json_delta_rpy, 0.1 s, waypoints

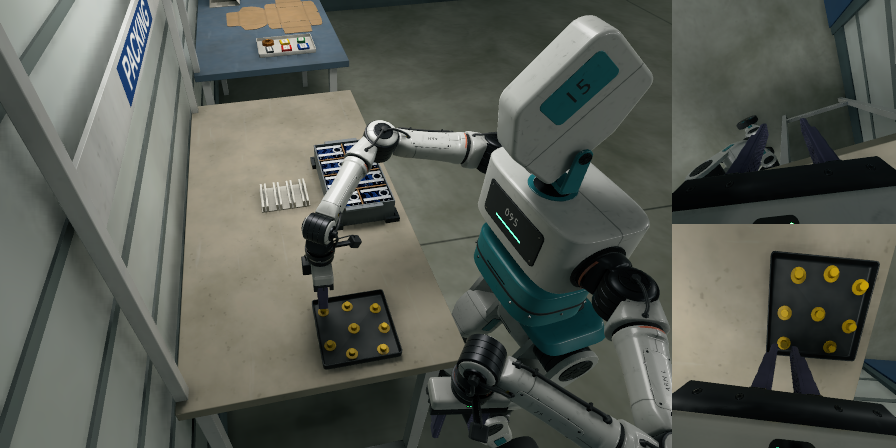R 561 -101 70, 0 0 -100, 16 99 0, 24. L 412 318 145, 0 0 -100, 97 -25 0, 60. Base. Camera 714 596 1038, -19 -69 -70, -96 28 -1

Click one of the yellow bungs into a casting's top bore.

{"right": {"position": {"x": 0.0, "y": 0.0, "z": -5.0}}, "left": {"position": {"x": 0.2, "y": -0.8, "z": -0.2}, "rotation": {"roll": -0.3, "pitch": 0.1, "yaw": 0.1}}, "base": {"forward": -0.1, "left": 0.0, "turn_left": 0.0}}
